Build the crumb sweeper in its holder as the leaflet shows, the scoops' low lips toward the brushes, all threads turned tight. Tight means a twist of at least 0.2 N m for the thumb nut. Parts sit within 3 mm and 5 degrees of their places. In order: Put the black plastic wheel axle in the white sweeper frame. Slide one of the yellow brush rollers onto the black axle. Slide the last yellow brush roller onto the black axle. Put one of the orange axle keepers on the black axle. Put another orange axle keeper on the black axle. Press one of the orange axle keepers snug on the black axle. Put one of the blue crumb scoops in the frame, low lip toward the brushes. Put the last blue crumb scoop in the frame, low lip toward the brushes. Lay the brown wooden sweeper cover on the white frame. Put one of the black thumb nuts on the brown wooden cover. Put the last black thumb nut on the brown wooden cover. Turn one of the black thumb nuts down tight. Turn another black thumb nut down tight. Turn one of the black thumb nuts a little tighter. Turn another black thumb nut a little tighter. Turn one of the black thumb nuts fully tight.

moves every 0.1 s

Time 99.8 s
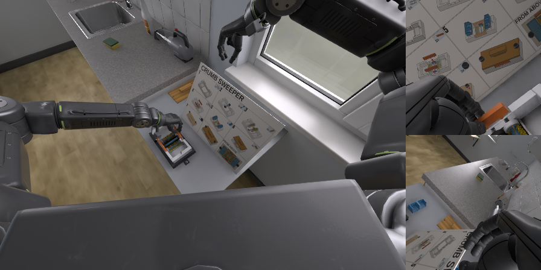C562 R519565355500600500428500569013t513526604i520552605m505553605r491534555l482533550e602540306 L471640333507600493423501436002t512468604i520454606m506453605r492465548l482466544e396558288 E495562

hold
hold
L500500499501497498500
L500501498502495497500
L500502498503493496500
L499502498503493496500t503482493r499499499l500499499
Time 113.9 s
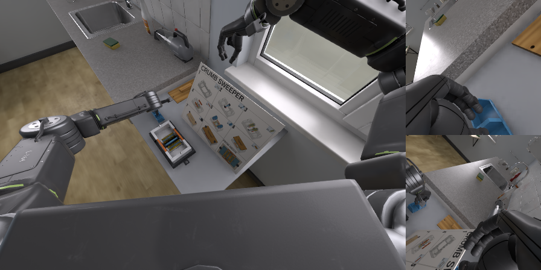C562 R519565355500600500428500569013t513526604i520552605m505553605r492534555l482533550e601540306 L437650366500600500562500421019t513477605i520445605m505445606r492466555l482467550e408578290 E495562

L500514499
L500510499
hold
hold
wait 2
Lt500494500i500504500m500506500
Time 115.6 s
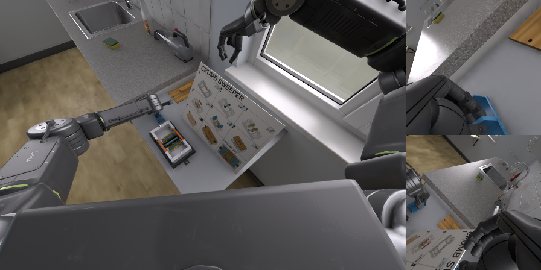C562 R519565355500600500428500569013t513526604i520552605m505553605r491534555l482533550e601540306 L437653366500600500562500421004t512471605i521455606m505454605r492466555l482467550e410580290 E495562

Lt502483495i498503498m499508497l501500498
L500497499t502485495r500500497
L500494499i499506497l501500498
L502484498500502500500t501487495r500500498l500500498
L504471496500506500500t501488496i499507497r500500498l500500498e488484500
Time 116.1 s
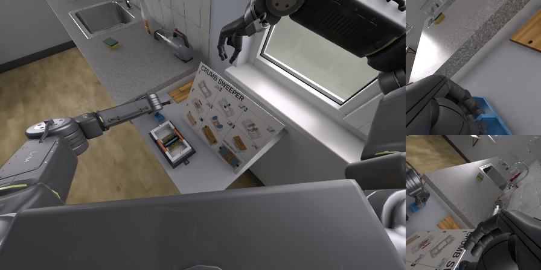C562 R519565355500600500428500569013t513526604i520552605m505553605r491534555l482533550e601540306 L437651366500600500562500421001t513468605i520453605m505455606r492466552l483467547e409579290 E495562

L508456493500512500500e481476499
L511443490499518500500r500500498l500500498e476471496
L514435488499523500500e474467494
L515432487499525500500r500500498l500499498e475466493
L515432486500526500500e477466492
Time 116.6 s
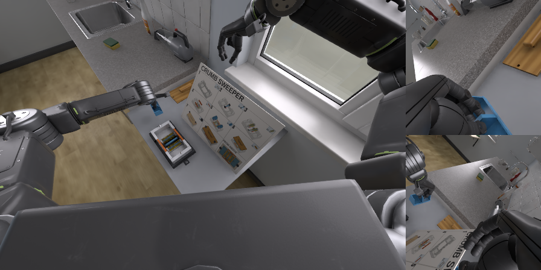C562 R519565355500600500428500569013t513526604i520552605m505553605r491534555l482533550e602540306 L442630363500600500541500409002t513468605i520454605m505455606r492466550l482467545e399568288 E495562

L516432486500526500500e480467492
L516433487500526500500t500487496r499499499l500499499e483469492
L516434487499526500500e486470493
L516434487499526500500e489471494
L516435487499526500500e491471495
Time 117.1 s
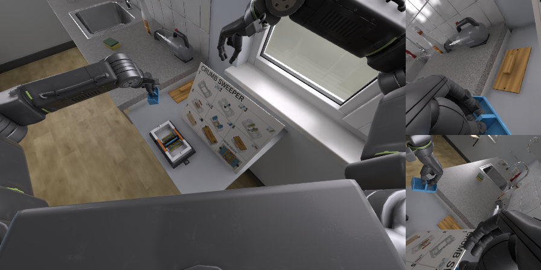C562 R519565355500600500428500569013t513526604i520552605m505553605r491534555l482533550e602540306 L448603358499600500506500400002t513468605i520454605m505455606r491465548l482465543e392555285 E495562

L516436487500526499500m500508496r500499499e492472495
Re500499500 L516438486500526499500
L516439486499526499500
L516440487499526500500
L516446487500525500500
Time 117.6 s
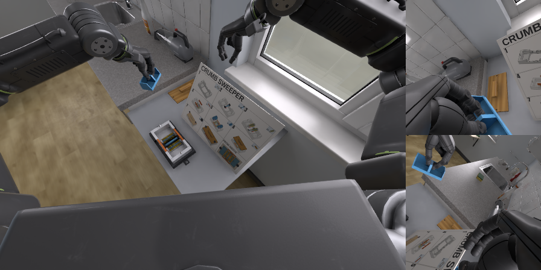C562 R519565355500600500428500569013t513526604i520552605m505553605r492534555l482533550e602539306 L455578353499600500470500405002t513468605i520454605m505455606r491464547l482465543e390544283 E495562

L515453488500523500500
L512466490500519499500
L509480492500515499500
L506491495500510499500
hold
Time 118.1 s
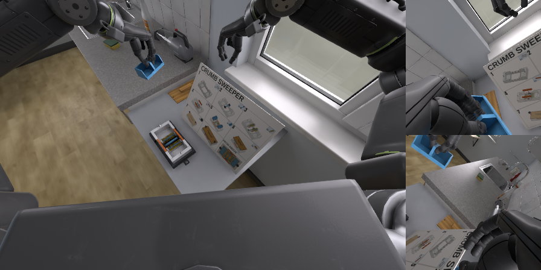C562 R519565355500600500428500569013t513526604i520552605m505553605r491534555l482533550e602539306 L459565350500600500446500416002t513468605i520454605m505455606r491464547l482465543e391540283 E495562

hold
hold
hold
B500501498
B502506492
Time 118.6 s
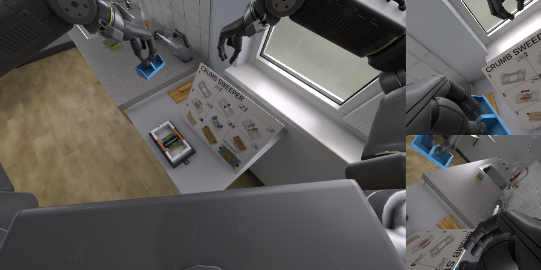C562 R519565355500600500428500569013t513526604i520552605m505553605r491534555l482533550e601539306 L460565350500600500445500417002t513468605i520454605m505455606r491464547l482465543e391540283 E495562

B504512482
B506518473
B508524464
B510530455
Li499505498r500499499 B512536447
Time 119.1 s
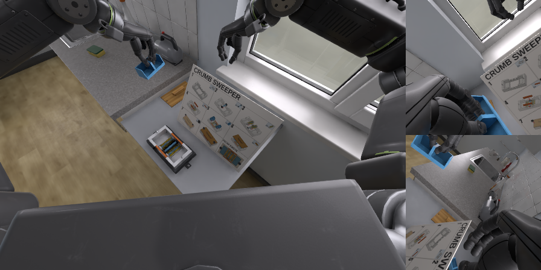C562 R519565355500600500428500569013t513526604i520552605m505553605r491534555l482533550e601539308 L460565350500600500445500417002t513468605i520454605m505455606r491464547l482465543e391540281 E495562

B514540440
B516544434
B517548428
B519551424
B520553420
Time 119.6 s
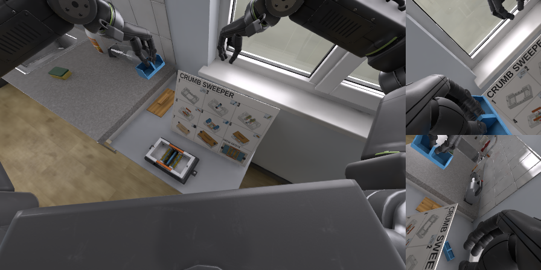C562 R519565356500600500428500569013t513526604i520552605m505553605r491534555l482533550e602539309 L460565350500600500445500417002t513468605i520454605m505455606r491464547l482465543e392540280 E495562

B520554418
B520555417
B521555417
B521554417
B520553420
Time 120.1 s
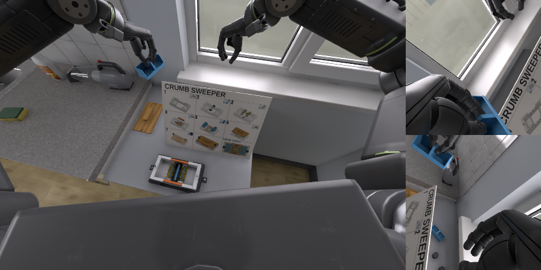C562 R520565356500600500428500569013t513526604i520552605m505553605r491534555l482533550e602539309 L460565350500600500445500417002t513468605i520454605m505455606r491464547l482465543e392540280 E495562

B519551423
B518548427
B516545433
B514541439
B513536446
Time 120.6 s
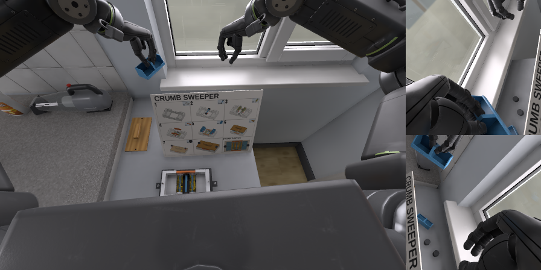C562 R520565355500600500428500569013t513526604i520552605m505553605r491534555l482533550e603539308 L460565350500600500445500417002t513468605i520454605m505455606r491464547l482465543e392540281 E495562

B511531454
Lm499509495 B508525462
B506519471
B504513480
B502507490
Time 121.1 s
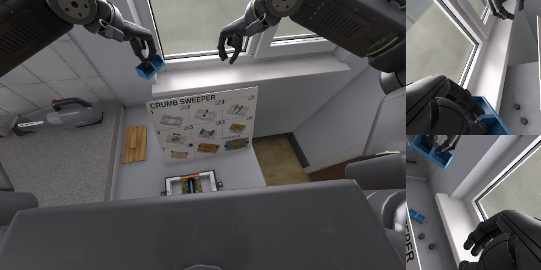C562 R520565355500600500428500569013t513526604i520552605m505553605r492534555l482533550e602539306 L460565350500600500445500417002t513468605i520454605m505455605r491464547l482465543e391540283 E495562

hold
hold
hold
hold
hold
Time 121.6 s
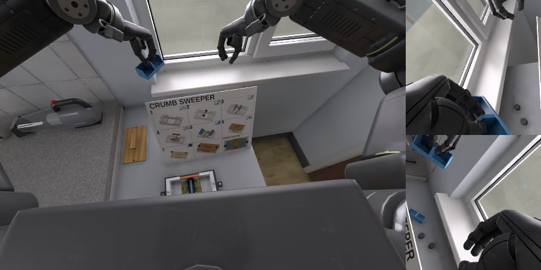C562 R519565355500600500428500569013t513526604i520552605m505553605r491534555l482533550e601539306 L460565350500600500445500417002t513468605i520454605m505455605r491464547l482465543e391540284 E495562

hold
hold
hold
L501500498500501500500
L504501493500505500500
L507504487500511500500
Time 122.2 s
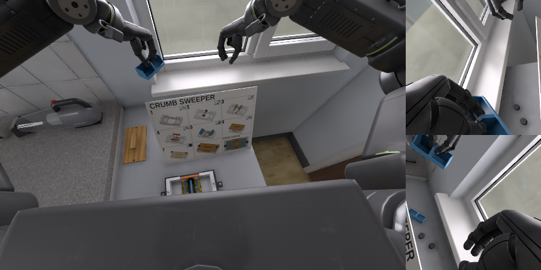C562 R519565355500600500428500569013t513526604i520552605m505553605r491534555l482533550e602539306 L460565349500600500443500418002t513468605i520454605m505455605r491464547l482465543e391540284 E495562

L512511477501519500500
L516517471501525500500
L519523465501530499500
L521527463501533499500
L522530462501534499500
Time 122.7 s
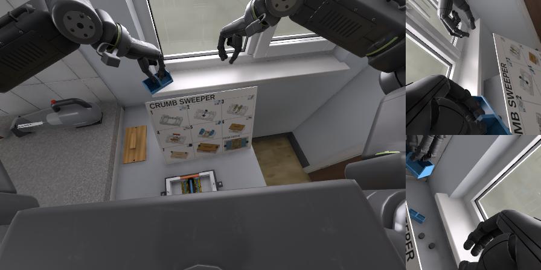C562 R519565355500600500428500569013t513526604i520552605m505553605r491534555l482533550e602539306 L467573339500600502419501441002t513468605i520454605m505455605r491464547l482465543e389545282 E495562

L522531461500535499500
L522532461500535499500
L522532461500535499500e507517506
L523532461500535499500
L523533461500535499500
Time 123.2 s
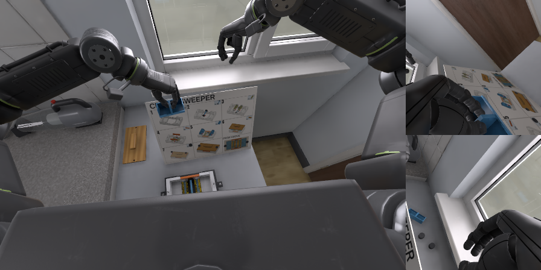C562 R519565355500600500428500569013t513526604i520552605m505553605r491534555l482533550e602539306 L476586323502600502401502487002t513468605i520454605m505455605r491464547l482465543e390553282 E495562

L522533461500534499500
L522534461500534499500
L522534461500534499500
L522534461500535499500
L522534462500534499500e524521516
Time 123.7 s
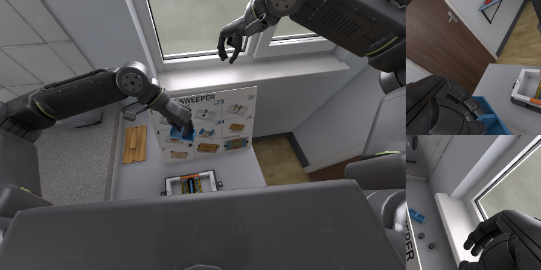C562 R519565355500600500428500569013t513526604i520552605m505553605r491534555l482533550e602539306 L485600308504600501407503535002t513468605i520454605m505455605r491464547l482465543e396562287 E495562

L522535462500534498500e527521516
L522536462500534498500e530519517
L522536461500534499500e532514519
L522537461500535499500e536511521
L521538462500534499500e540506522
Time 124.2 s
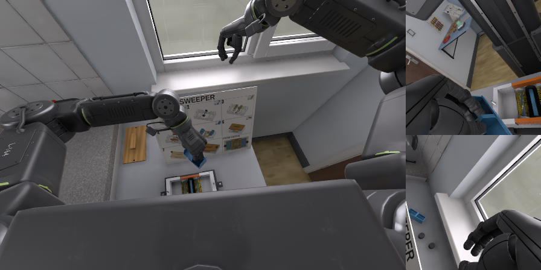C562 R519565355500600500428500569013t513526604i520552605m505553605r491534555l482533550e602539306 L495615293505600499434505575002t513468605i520454605m505455605r491464547l482465543e408569295 E495562

L521539462499534499500e544508521
L521540463499533499500e548507520
L519540465500531499500e549510516
L517538469500527499500e545514510
L512532477500520499500
